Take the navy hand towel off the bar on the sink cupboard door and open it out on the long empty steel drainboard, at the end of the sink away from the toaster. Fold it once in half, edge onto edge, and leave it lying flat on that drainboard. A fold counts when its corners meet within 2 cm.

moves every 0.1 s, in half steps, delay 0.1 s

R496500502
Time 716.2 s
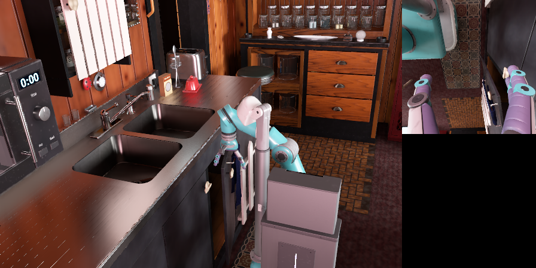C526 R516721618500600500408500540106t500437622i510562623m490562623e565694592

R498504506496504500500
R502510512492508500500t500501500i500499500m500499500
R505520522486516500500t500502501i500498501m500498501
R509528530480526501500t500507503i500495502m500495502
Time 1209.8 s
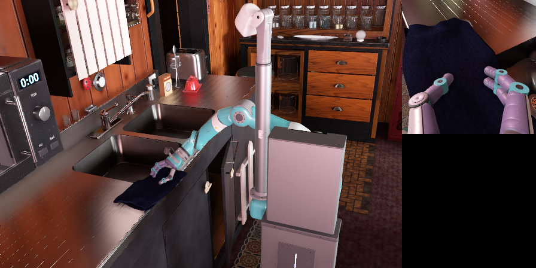C526 R440725606424549457443483580045t500469622i510529623m490529623e527659609

R479508477
R475506469
R471506463
R469504459
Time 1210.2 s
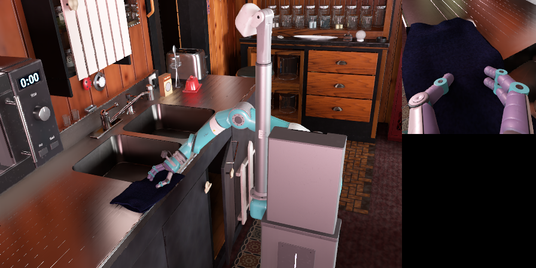C526 R436725599424549456443483580044t500470622i510529623m490529623e525660605

R467504459
R467504459
R467504461
R471504467
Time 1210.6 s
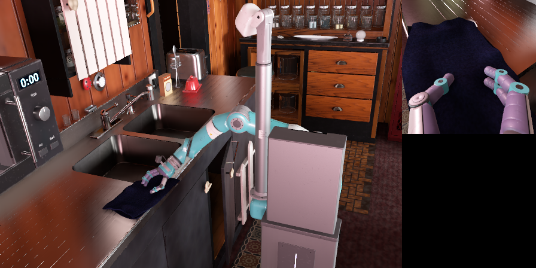C526 R431725590424549457443483580044t500470622i510529623m490529623e522662600

R477504477
R484504490m500501501
R488504498
hold
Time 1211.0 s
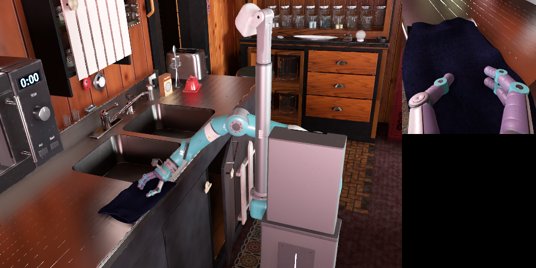C526 R429725587424549457443483580045t500470622i510529623m490530623e521663598

hold
Rm500499500
hold
Rt500498500
R488504500
R486504494
R480504487
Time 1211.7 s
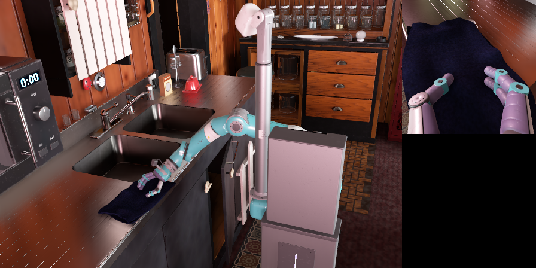C526 R429725586424549457443483580045t500470622i510529623m490530624e521663597

R474504481m500499499
R471504473498498502500
R469504469
R467504469498498502500t500499501
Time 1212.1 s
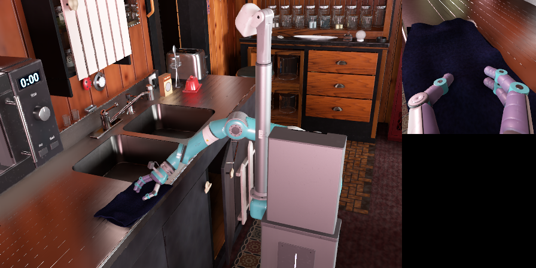C526 R425725580424548456443483580045t500470622i510529623m490529623e519666594

R467504469
R465504471500498502500
R465504473500498502500
R463504477498498502500m500501500
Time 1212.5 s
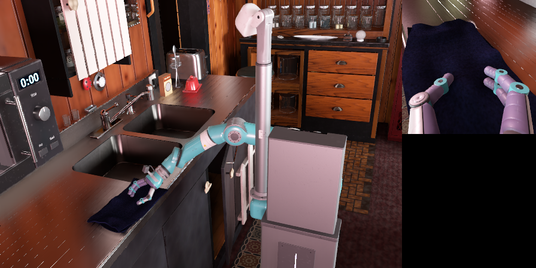C526 R420725574424547455442483580045t500470623i510529623m490529623e518671591

R463504477t500499500m500501501
R463504479500498502500
R463504479
R464504485
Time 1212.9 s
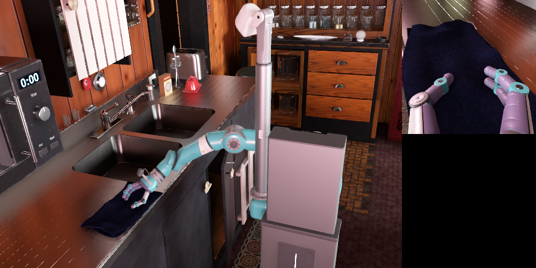C526 R416725569424546454441483579045t500470623i510529623m490530623e516678588

R468504489498500502500
R474504495
hold
hold
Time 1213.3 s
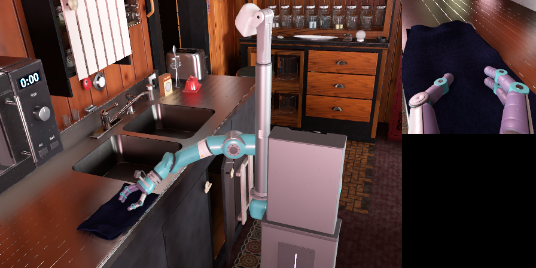C526 R414725567424545453442483579045t500470622i510529623m490530624e516681587

Rt500499499
Rm500499499
R482498504
R484488506t500498500i500502500m500501499
R486476510500502500500t500498500m500502500
R486468518498508498500t500496500i500505500m500505500
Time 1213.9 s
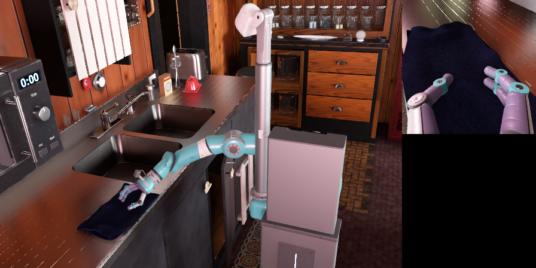C526 R414723567424545454442483579047t500469622i510529623m490529623e516678587

R485462530496516498500t500495500i500506500m500506500
R485462542494524498500
R485470552494526498500t500493500i500508500m500508500
R482478558496528498500t500497500i500504500m500504500
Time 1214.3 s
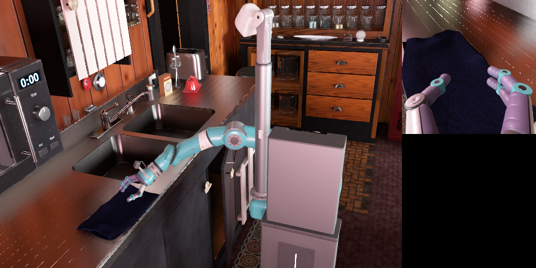C526 R414715574418544463453486587057t500464622i510535623m490535623e518668588

R480486562498528498500t500492500i500509500m500509500
R480490562500526498500t500497500i500503500m500503500
R481494552500520500500t500492500i500507500m500507500
R481494540500516500500i500505500m500505500
